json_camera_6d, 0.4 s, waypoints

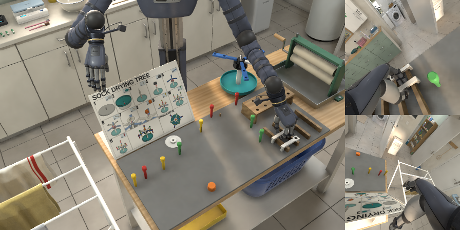R -265 -142 1278, 5 71 71, -2 71 -71, 96, tips 15 -12 123, 21 106 124, 4 106 125, -13 107 122, -28 104 102. L 470 80 1416, 5 70 71, -53 -58 62, 18, tips 15 -29 124, 24 -62 126, 7 -62 125, -10 -40 66, -21 -39 60. Base. Camera 1984, -5 -71 -71
{"right": {"position": [-0.265, -0.142, 1.278], "rotation": [0.999, -0.025, -0.047, -0.015, 0.709, -0.705], "gripper": 0.096, "thumb": [0.015, -0.012, 0.123], "index": [0.021, 0.106, 0.124], "middle": [0.004, 0.106, 0.125], "ring": [-0.013, 0.107, 0.122], "little": [-0.028, 0.104, 0.102]}, "left": {"position": [0.470, 0.080, 1.416], "rotation": [-0.847, 0.406, -0.342, -0.529, -0.582, 0.618], "gripper": 0.018, "thumb": [0.015, -0.029, 0.124], "index": [0.024, -0.062, 0.126], "middle": [0.007, -0.062, 0.125], "ring": [-0.010, -0.040, 0.066], "little": [-0.021, -0.039, 0.060]}, "base": [0.000, 0.000, 0.000]}

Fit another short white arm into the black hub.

{"right": {"position": [-0.265, -0.142, 1.278], "rotation": [0.999, -0.025, -0.047, -0.015, 0.708, -0.706], "gripper": 0.096, "thumb": [0.015, -0.012, 0.123], "index": [0.021, 0.106, 0.124], "middle": [0.004, 0.106, 0.125], "ring": [-0.013, 0.107, 0.122], "little": [-0.028, 0.104, 0.102]}, "left": {"position": [0.470, 0.079, 1.416], "rotation": [-0.847, 0.406, -0.343, -0.529, -0.581, 0.619], "gripper": 0.000, "thumb": [0.015, -0.036, 0.123], "index": [0.023, -0.056, 0.124], "middle": [0.006, -0.057, 0.124], "ring": [-0.010, -0.040, 0.066], "little": [-0.021, -0.039, 0.060]}, "base": [0.000, 0.000, 0.000]}
